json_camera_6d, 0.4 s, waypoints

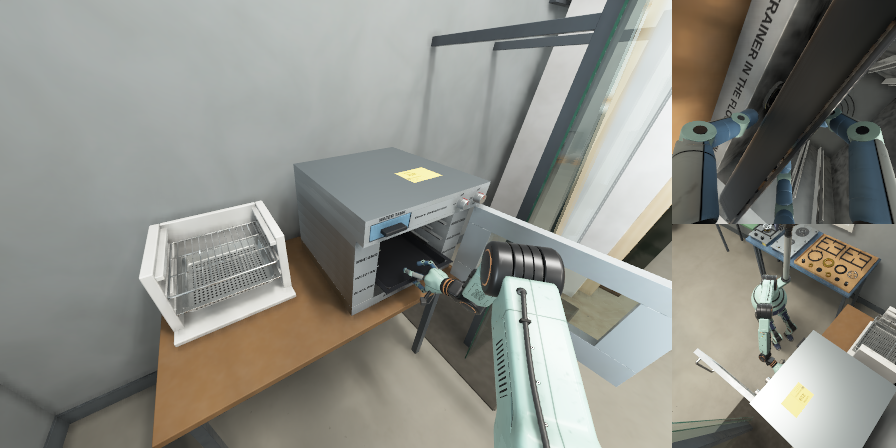R 314 194 937, -44 -13 89, -19 -95 -24, 65, tips 0 -41 146, 35 20 147, -35 20 147. Base. Head -17 33. Camera 769, 0 -84 -55
{"arm": {"position": [0.314, 0.194, 0.937], "rotation": [-0.877, 0.271, -0.397, -0.187, -0.953, -0.238], "gripper": 0.065, "thumb": [0.000, -0.041, 0.146], "index": [0.035, 0.020, 0.147], "middle": [-0.035, 0.020, 0.147]}, "base": [0.000, 0.000, 0.000], "head": [-0.304, 0.578]}

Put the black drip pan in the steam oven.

{"arm": {"position": [0.329, 0.196, 0.905], "rotation": [-0.876, 0.271, -0.399, -0.187, -0.953, -0.238], "gripper": 0.066, "thumb": [0.000, -0.041, 0.146], "index": [0.035, 0.020, 0.147], "middle": [-0.035, 0.021, 0.146]}, "base": [0.000, 0.000, 0.000], "head": [-0.307, 0.580]}
